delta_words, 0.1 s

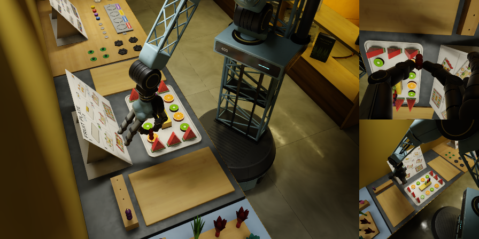R -112 936 774, 0 100 -1, -92 -1 -39, 15, tips 0 -21 176, 30 106 170, 0 17 178, -30 114 166. Base. Camera 1129, 0 75 66, 100 0 0

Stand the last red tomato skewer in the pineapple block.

R right 2 up 1 away 60 tipaway 1 close 14t500505498i500499500m500492497r500500500 B500500500
